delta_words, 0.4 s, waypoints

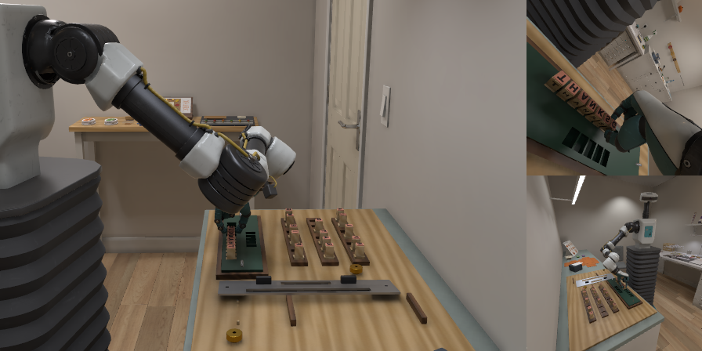R -75 492 1332, -3 95 30, -100 -2 -4, 11, tips 16 29 124, 16 63 125, 7 45 63, -11 43 56, -22 42 51. Base. Camera 546, 0 26 97, 100 -1 0

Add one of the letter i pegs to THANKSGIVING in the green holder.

R right 6 up 28 away 7 cw 14 tipright 3 open 3t500498500i499504500m500498508r500498505l500498505 B500500500
